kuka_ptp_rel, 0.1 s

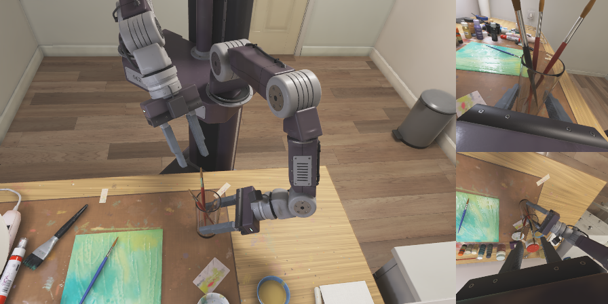R joints -50 37 67 19 48 155, 386 297 288, 13 53 -84, -92 39 10, 42. L joints 59 66 89 53 74 -158, 388 343 64, 44 -75 -50, -86 -50 0, 61. Torso joints 618. Camera 724 567 796, -58 -31 -75, -55 83 8

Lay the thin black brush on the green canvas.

R: PTP_REL {A1 -0.44, A2 1.75, A3 -0.89, A4 -0.11, A5 -0.98, A6 0.39}
R: GRIP(17.6)
L: GRIP(50.6)
